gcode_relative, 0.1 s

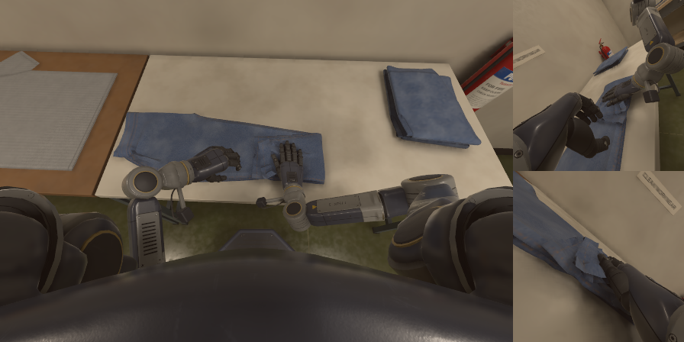R 391 -102 783, 45 -1 -89, 89 -1 45, 30, tips 56 104 75, 27 144 97, 4 154 102, -17 145 97, -40 123 85. L 322 79 931, 21 -31 -93, -53 76 -37, 36, tips 15 -21 124, 21 -72 125, 4 -72 125, -12 -72 121, -28 -74 109. Base. Head 0 66. Camera 91 0 1459, 41 0 -91, 0 -100 0

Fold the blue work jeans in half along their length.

T1 G91 G1 X0.7 Y-1.0 Z2.6 A0.0 B0.0 C0.5 S29.6
T1 M100 (thumb) -0.8 0.9 0.0
T2 G91 G1 X1.0 Y-0.2 Z0.7 A0.0 B0.0 C0.0 S45.0
T2 M100 (thumb) 0.3 8.7 0.1
T2 M100 (index) 0.0 -9.0 0.0
T2 M100 (middle) 0.0 -9.1 0.0
T2 M100 (ring) 0.0 -9.0 0.0
T2 M100 (little) 0.9 -9.8 0.0
